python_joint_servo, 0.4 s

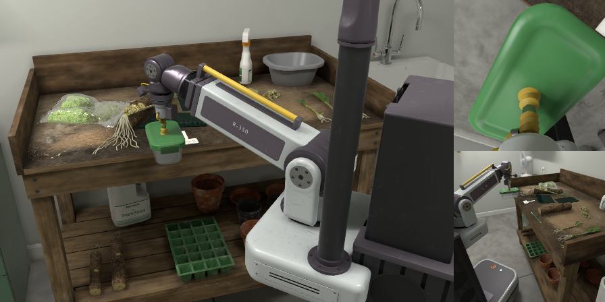R joints 5 107 6 6 0 -107 -4, 520 -36 678, 0 1 -100, -1 -100 -1, 0. Torso joints 507. Camera -228 923 1242, 44 -77 -46, -87 -49 -1
arm.servo_j([0.080, 1.866, 0.006, 0.006, 0.008, -1.864, -0.072])
arm.gripper.move(0.000)
torso.move(0.507)

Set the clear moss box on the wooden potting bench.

arm.servo_j([0.285, 1.892, 0.014, 0.014, 0.003, -1.892, -0.279])
